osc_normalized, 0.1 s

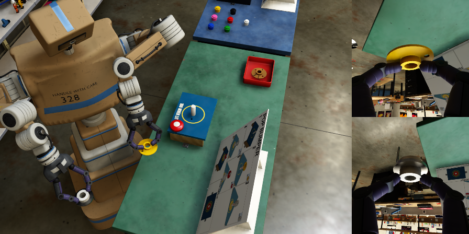R 572 -137 227, 53 24 -81, -42 91 0, 31, tips 0 -24 145, 0 24 146. L 462 127 150, 54 -3 -84, 6 100 0, 26, tips 0 22 130, 0 -20 130. Base. Camera 1144 -40 1215, -57 24 -79, 44 90 -4

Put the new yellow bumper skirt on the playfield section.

[0.000, -0.004, 0.000, 0.000, 0.000, 0.000, 0.73, 0.000, 0.000, 0.000, 0.000, 0.000, 0.000, 0.000, -0.004, 0.000, 0.000, 0.000, 0.000, 0.83, 0.000, 0.000, 0.000, 0.000, 0.000, 0.000, -0.001, 0.002, 0.007]
